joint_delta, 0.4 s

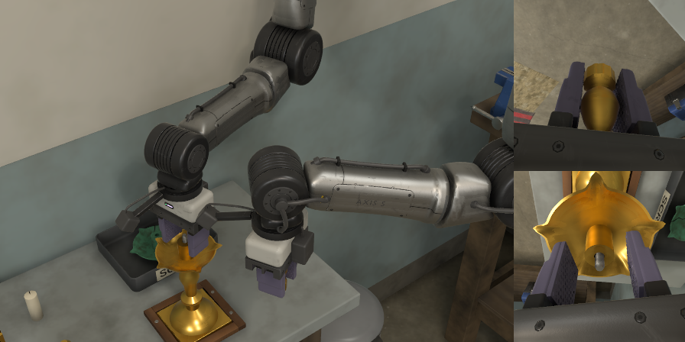R joints 7 -2 -21 86 0 -91 5, 419 -89 1008, 2 0 -100, 29 -96 0, 48. L joints 5 8 -29 101 10 -101 149, 381 112 1058, 0 0 -100, -88 -47 0, 29. Torso joints 708. Base. Camera 793 653 1769, -46 -65 -61, -81 59 -2

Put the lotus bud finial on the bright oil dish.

R493506502576503432498500 L512520477501523504526471 B500500500
